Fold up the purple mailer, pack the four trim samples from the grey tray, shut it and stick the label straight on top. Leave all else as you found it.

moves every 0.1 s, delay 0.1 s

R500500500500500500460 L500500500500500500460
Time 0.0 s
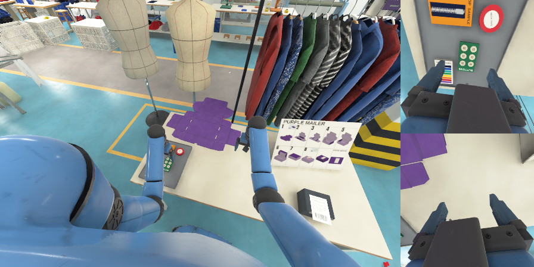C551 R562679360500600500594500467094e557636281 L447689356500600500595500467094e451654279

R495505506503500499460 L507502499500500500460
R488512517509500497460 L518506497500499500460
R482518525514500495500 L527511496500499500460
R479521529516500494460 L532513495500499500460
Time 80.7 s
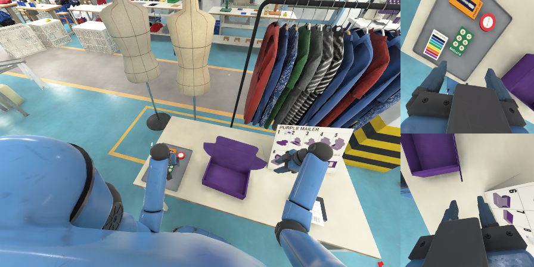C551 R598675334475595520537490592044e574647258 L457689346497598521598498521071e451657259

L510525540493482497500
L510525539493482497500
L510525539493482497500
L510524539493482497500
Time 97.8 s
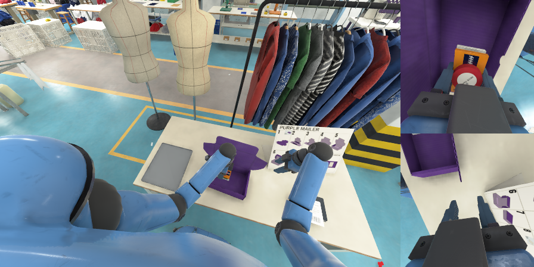C551 R597675334475595520537490593044e574647258 L530704337500600499465499406054e474651281

L499538500
L498529499
L499520499
L499513500
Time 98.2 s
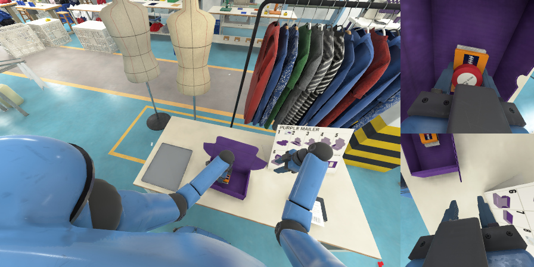C551 R598675334475595520537490593044e574647258 L531717337500600500465500406054e474651281

L500506500
L500502500500500500514
hold
hold
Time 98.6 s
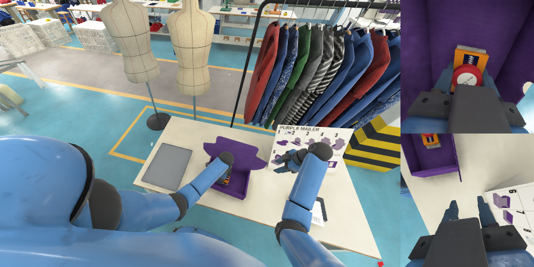C551 R597675334475595520537490593044e574647258 L530719337500600500465500406054e474651281

hold
hold
hold
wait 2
L500482499
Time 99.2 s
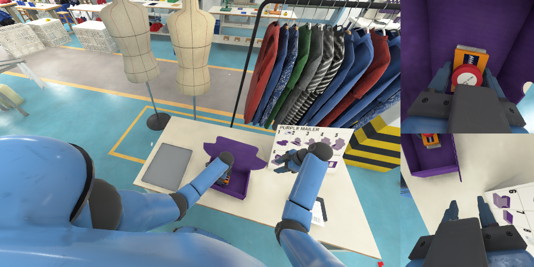C551 R597675334475595520537490593044e574647258 L530719337500600500465500406068e474651281

L499463500500500500476
L495454502501500499500
L488454504501500498500
L475461508500500497500
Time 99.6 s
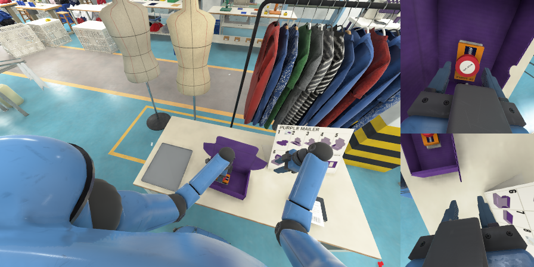C551 R597675334475595520537490593044e574647258 L529703338502600501465502406065e471652280

L464470513500500495500
L458476516501501494500
L456480516502501493500
L456481516502500493500
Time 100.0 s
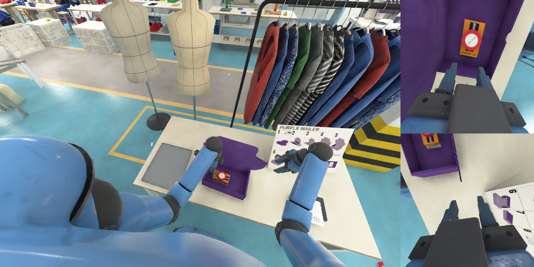C551 R598675334475595520537490593044e574647258 L513690344511599502464506407044e463654278

L456480517501500493500
L458480520501501493500
L463481525501501493500
L476483535499500493500
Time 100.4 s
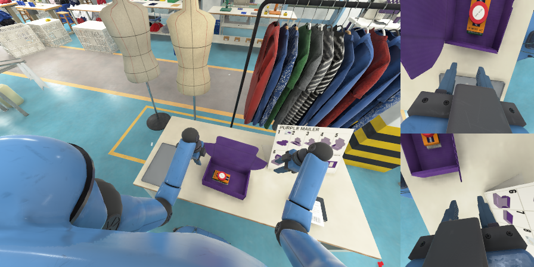C551 R598675334475595520537490593044e574647258 L495682352522597504464512407044e458654280

L490485543497500494500
L499487544496501495500
L504490539496501496500
L504494523
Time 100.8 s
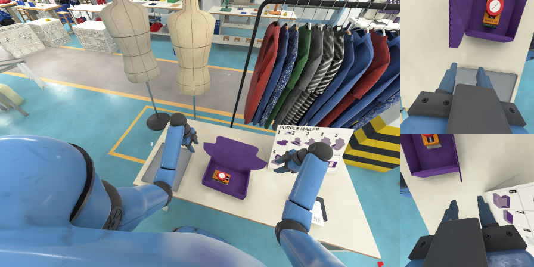C551 R598675334475595520537490593044e574647258 L491676370531595499465511407044e459647299

L502497507500500499500
L500499499
hold
hold
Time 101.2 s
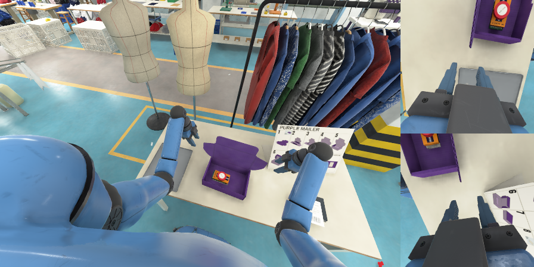C551 R597675334475595520537490593044e574647258 L491674374533594498465510407044e459646301

hold
R487500504 L513501495
R474499507501499500500 L525501490
R468499507 L529500488
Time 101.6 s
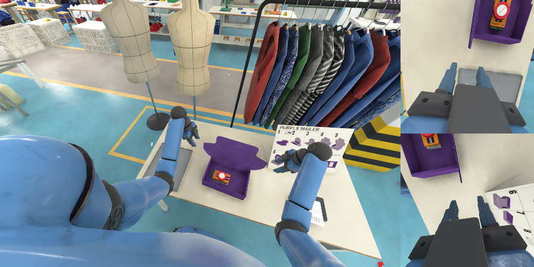C551 R593675335475595520536490593044e571648257 L495675372533594498465510407044e461647299

R469499506 L529499488
R473498507 L526499489
R479499508500500500460 L520500492500500500460
R488500505500500500460 L511500496500500500460
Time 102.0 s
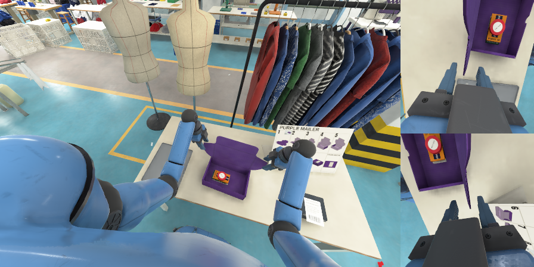C551 R581675339475595521536489593044e567649258 L507675368533595498465511407044e465647297

R496500501500500500460 L504500499500500500460
R500500500500500500460
R500500499500500500473 L500500499500500500470
hold
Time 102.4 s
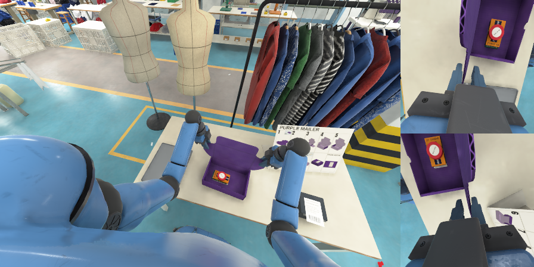C551 R579675339475595521536489593006e567649258 L509675367532595498465511407009e465647297

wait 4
R500499500 L499499500
hold
R500498498
R500497497 L499499500
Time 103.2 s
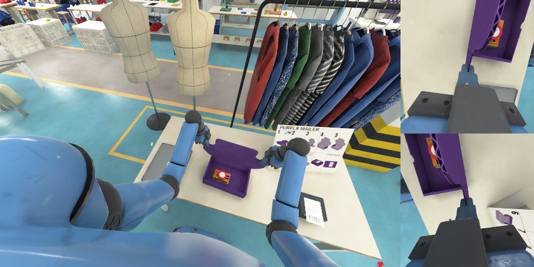C551 R579675339475595520536489593002e566649258 L509675367532595498465510407002e465647297

hold
hold
R498499494501509502500 L497500495500491500500
R495500489501518502500 L495500490500482499500
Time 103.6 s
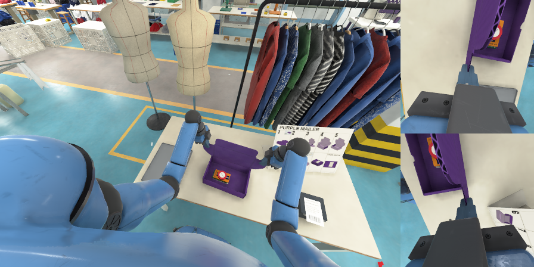C551 R579674338476595521538489592002e566650256 L509675366533594499466510406002e464648295

R494499487502523503500 L495500486500477498500
R493499486502526503500 L496500485499474498500
R493500488501527503500 L497501486499473498500
R493501491501527503500 L499502489499473498500
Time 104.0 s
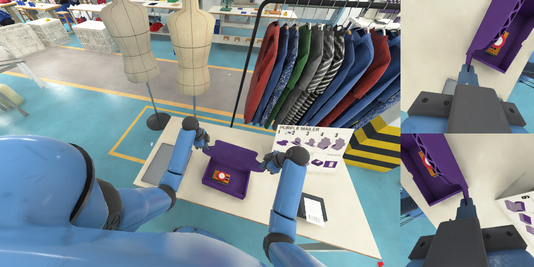C551 R576674333482593531568490572002e561653246 L507675361535593510502510401002e461652285

R493501494501527503500 L501502491499472498500
R493500496501527503500 L502502492499472498500
R492500496502527503500 L502501491499473497500
R491500495503527502500 L503501491500473497500
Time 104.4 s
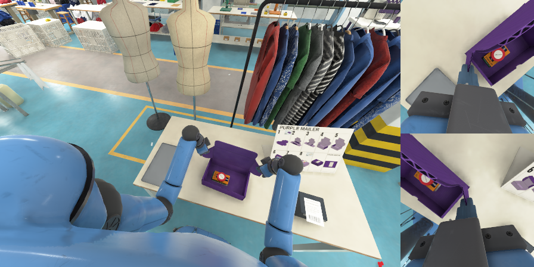C551 R572675330492592538592492539002e557655238 L508675356532592523542507410002e459655275

R491501495504527502500 L504502490501473497500
R491501496504527503500 L504502490501474496500
R491502496506526503500 L504503490502474495500
R490503495508526502500 L504504490504474494500
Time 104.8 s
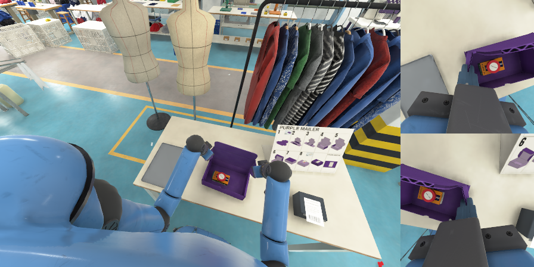C551 R568676329506590544600494499002e554656230 L510676352526590536575505434002e457656268

R489505493511525502500 L503506488506475492500
R489507491514522501500 L501508486509478490500
R490512487519517498500 L498513484515483489500
R492516483523511495500 L495517482520489489500
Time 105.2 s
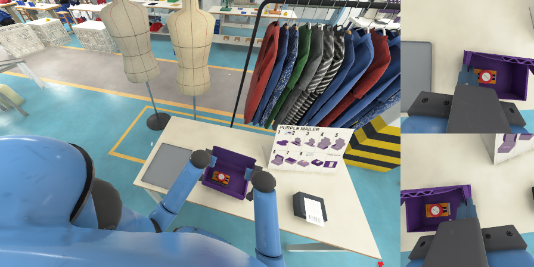C551 R563679325522580555593499464002e554656214 L511679347522580555593500464002e447656254

R494518482525505493500 L493520482523494489500
R496520483525502492500 L492521485524497490500
R497520486521501492500 L492521488521499492500
R498519490518501494500 L494520492517499494500
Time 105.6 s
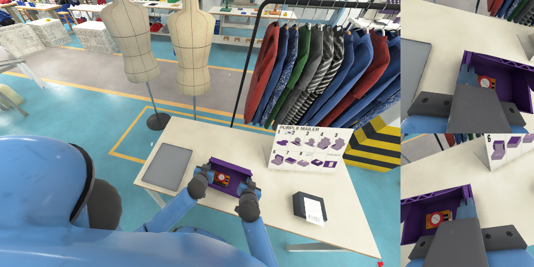C551 R561686319533552578591504459002e561652195 L510687340529552580595495469002e429652242

R499518493516501495500 L495520495516498494500
R499518493516501494500 L495520495515498494500
R499518493515501495500 L495519495515499494500
R500511495510500497500 L497512497509499497500
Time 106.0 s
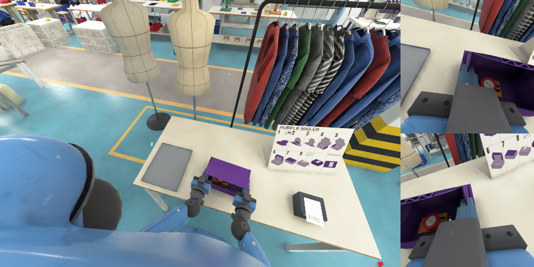C551 R559694316537528588592505460002e565651194 L508694336533528590594494467002e425651243

R502498499497500501500 L498499502497499502500
R504487503488500504500 L499489506488499506500
R505484504485500505500 L499485507485499507500
R505483504484500505500 L500484507485499507500
